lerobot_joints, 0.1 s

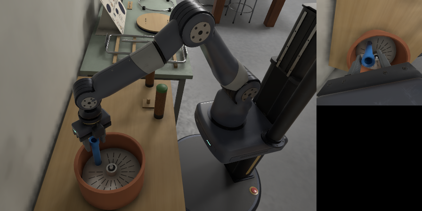R joints -4 49 67 1 63 -112, 605 41 168, 1 1 -100, -90 -44 -1, 47. Torso joints 372. Base. Camera 591 545 839, -26 -66 -70, -95 29 8
{"j1.pos": -4.0, "j2.pos": 49.1, "j3.pos": 67.1, "j4.pos": 0.7, "j5.pos": 63.3, "j6.pos": -112.3, "grip.pos": 43, "t1.pos": 371.9, "forward.pos": 0.0, "left.pos": 0.0, "turn_left.pos": 0.0}

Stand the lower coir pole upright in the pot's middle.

{"j1.pos": -4.0, "j2.pos": 48.2, "j3.pos": 66.5, "j4.pos": 0.7, "j5.pos": 64.9, "j6.pos": -112.3, "grip.pos": 71, "t1.pos": 371.9, "forward.pos": -0.1, "left.pos": -0.1, "turn_left.pos": 0.0}
